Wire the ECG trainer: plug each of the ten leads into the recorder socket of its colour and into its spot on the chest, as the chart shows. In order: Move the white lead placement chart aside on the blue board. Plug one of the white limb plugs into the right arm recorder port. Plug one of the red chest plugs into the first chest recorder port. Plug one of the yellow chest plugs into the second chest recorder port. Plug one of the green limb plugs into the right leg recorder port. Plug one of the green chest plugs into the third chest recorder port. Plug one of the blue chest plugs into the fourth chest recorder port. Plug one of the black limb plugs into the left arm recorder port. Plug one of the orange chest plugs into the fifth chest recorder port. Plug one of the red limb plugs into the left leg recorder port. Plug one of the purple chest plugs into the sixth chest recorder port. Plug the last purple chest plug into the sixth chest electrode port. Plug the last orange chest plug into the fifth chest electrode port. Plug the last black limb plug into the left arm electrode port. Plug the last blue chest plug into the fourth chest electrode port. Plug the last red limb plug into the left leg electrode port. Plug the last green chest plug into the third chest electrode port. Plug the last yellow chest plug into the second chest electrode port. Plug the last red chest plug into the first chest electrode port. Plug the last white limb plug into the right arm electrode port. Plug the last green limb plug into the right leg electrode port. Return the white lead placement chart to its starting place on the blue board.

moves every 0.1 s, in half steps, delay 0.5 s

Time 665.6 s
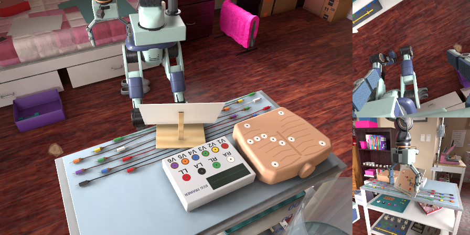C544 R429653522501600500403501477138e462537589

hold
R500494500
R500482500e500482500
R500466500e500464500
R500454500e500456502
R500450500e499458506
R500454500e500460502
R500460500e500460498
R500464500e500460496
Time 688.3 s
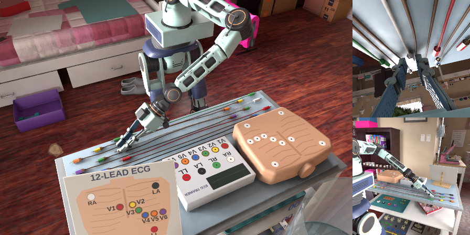C544 R447709426431562461549500413021e556617492

R500506500501500498479
hold
hold
hold
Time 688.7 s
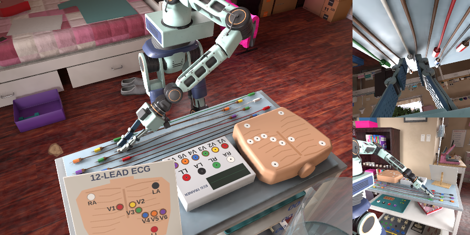C544 R448709427431561461549500413021e557616493

hold
hold
hold
hold
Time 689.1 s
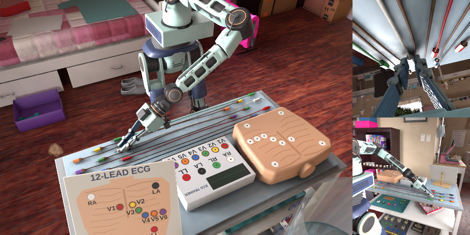C544 R448709426432562461549500413014e557617493

R502478507504502495500
R506448508506504487500
R511428506505504483500
R513426504504506480500
R520428504505506478500
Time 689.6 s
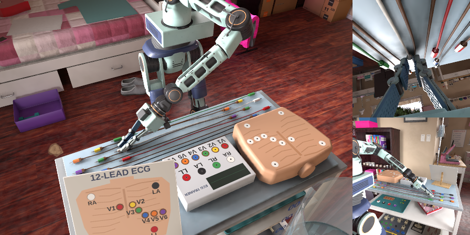C544 R448709426432562461549499413013e557617493

R529432501505504478500
R540434498503504476500
R552436495502504473500
R567434494502506467500
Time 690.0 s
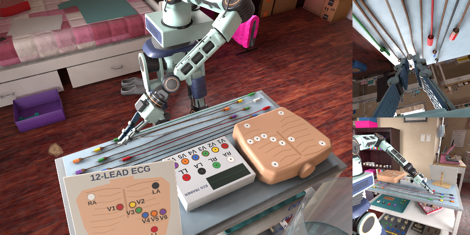C544 R450698427437569464547498412013e553598490

R582436494503506463500
R590436493504504461500
R593440492504504459500
R597442493504506459500
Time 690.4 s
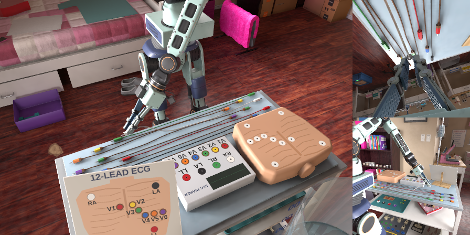C544 R458684428448579469543492410013e527560491

R594444494504506459500e428482534
R597446493504506459500e423492526
R593450492504506459500e420506515
R590460487504506459500e420520500
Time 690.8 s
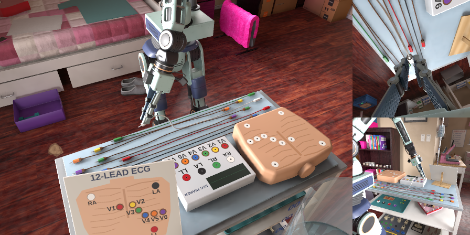C544 R475670426469591472537484408013e501541502

R588472482506506460500e423536484
R585488477511506459500e426552468
R580502473513506460500e428570454
R575520467513508460500e431588445
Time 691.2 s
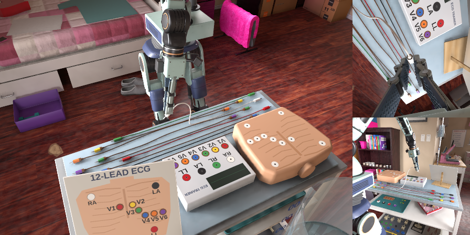C544 R495657425495597475527478406013e486536510

R568538463514508462500e436608436
R562556457517506466500e445634428
R557568453519506466500e458654428
R555576452518506468500e479664435
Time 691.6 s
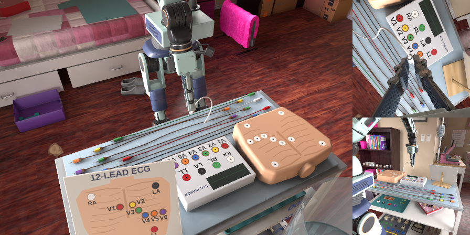C544 R514652421521596481517477404013e471542508

R554582456515506471500e502650446
R552592468511504478500e516632461
R544588480507504485500e521604473
R532574491
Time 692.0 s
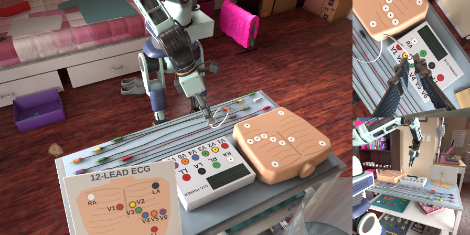C544 R528660413544589491507487401013e458565494

R520550498
R510524501500500500500
hold
hold
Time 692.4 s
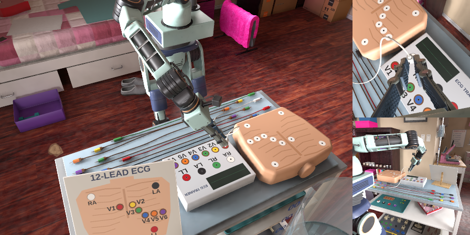C544 R539679405560580500503498400013e458598482

hold
R505506504
R511512506501500498500
R511516506
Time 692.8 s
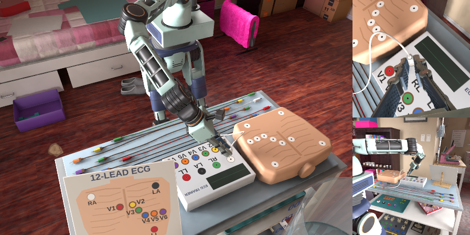C544 R543688404562579500502498400013e461607479

R504516501501500498500
R500512500
R500510500
R500510500
R500510500
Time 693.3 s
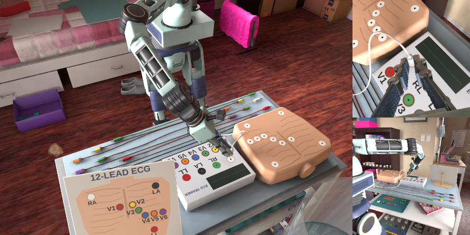C544 R544689405562578500502498400013e461608479

hold
hold
R499512502
R497522501
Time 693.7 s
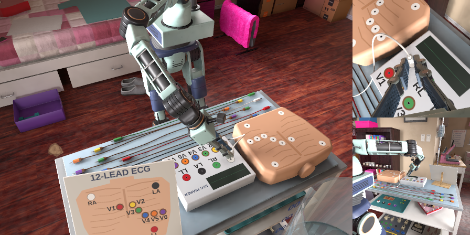C544 R545692405563578500502499400013e462610479

R497528501
R497528501
R497532501
R497526501
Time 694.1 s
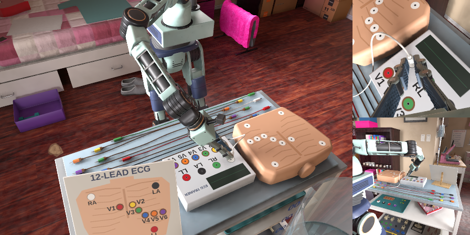C544 R545692405563578500502498400013e462611479

R497528501
R497526501
R497518501
R499510502
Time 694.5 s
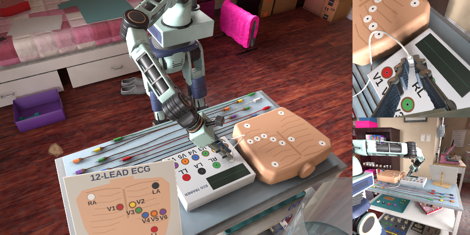C544 R545695405564577500502498400013e462613479

R500502500
R500496500
hold
hold
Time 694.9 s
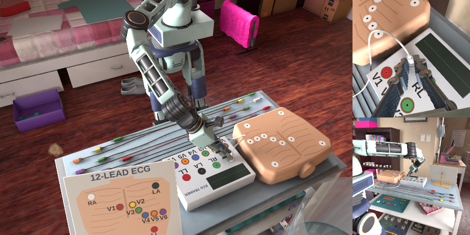C544 R545695405565576500502498400013e462614479

R500496500500500500510
R500496500500500500508
hold
hold
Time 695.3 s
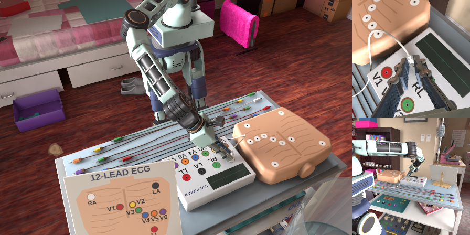C544 R545695405563578500502499400013e462613479

hold
hold
R491474501
R479446500
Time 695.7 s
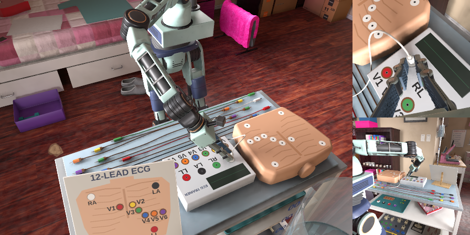C544 R545694405563578500502499400021e462612479

R465422499496498505500
R457418503494496511500
R449434503490496520500
R449462503485494527500
R451484501483492533500
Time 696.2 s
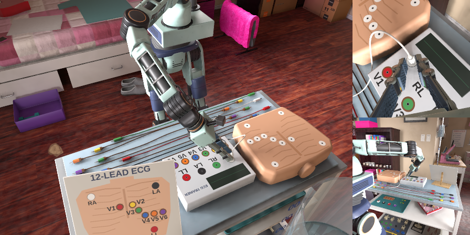C544 R544693405563578500502499400021e462611479

R455494503483490533500
R458498501483492533500
R456500501482492532500
R457500503482492532500
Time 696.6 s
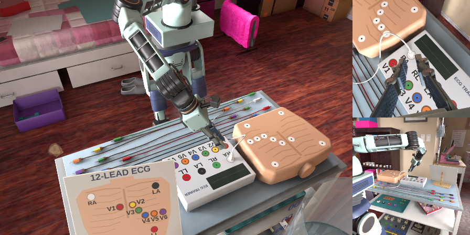C544 R535677405556583497504494400021e456597483

R455500503483492533500
R455502503485492533500e524454510
R455506503487492534500e527460508
R453506504487492534500
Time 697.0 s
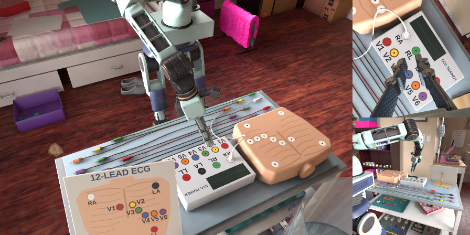C544 R525675405536593488513483402021e457582486

R453506504487490536500
R451508503487490536500
R453510504489492534500
R450514505491492535500
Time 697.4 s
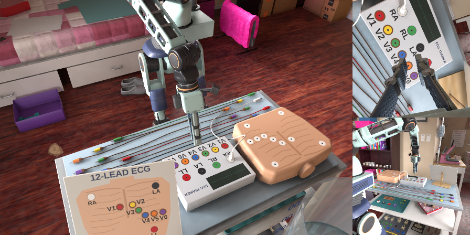C544 R515675406514596477524475406021e461571489

R450516507493492536500
R448516506493492536500
R448518507495492536500e530508486
R448520506495492536500e527516481
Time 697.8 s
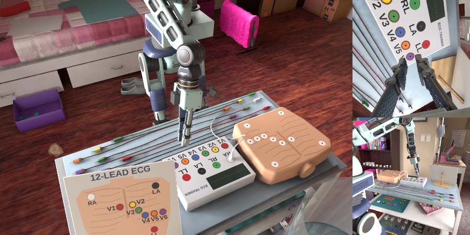C544 R505677407491594468537473411021e469563490

R448522505495492536500
R448526506495492536500
R446532506495492536500
R445550501496494532500
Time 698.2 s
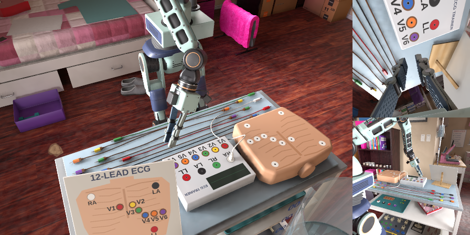C544 R493680408470587460549479415021e477560489

R448568498497494529500
R461568496496496518500
R478554497
R490530499
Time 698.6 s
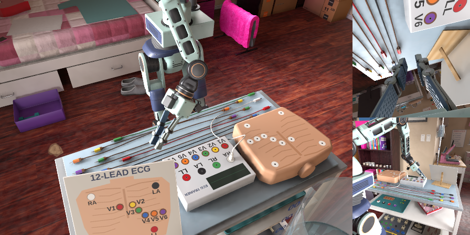C544 R482685409450574455559490420021e483564485

hold
hold
hold
R494504494502506501500
